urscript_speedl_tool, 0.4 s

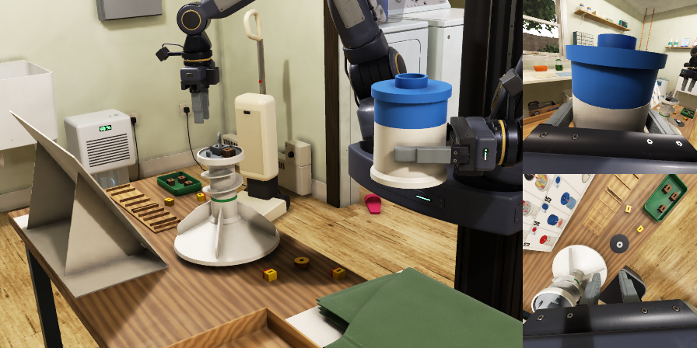R -157 351 1409, -1 100 0, 24 0 97, 30. L 188 266 852, -99 0 17, 17 0 99, 98. Base. Camera 1356, -2 34 94, 100 5 0

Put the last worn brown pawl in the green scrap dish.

speedl(in_tool([-0.147, -0.203, -0.062, 0.00, -0.01, 0.86]), a=5) # right
rq_move(185) # right
speedl(in_tool([0.000, -0.001, 0.000, 0.00, 0.00, 0.00]), a=5) # left
rq_move(51) # left
set_base([0.000, 0.000, 0.000])
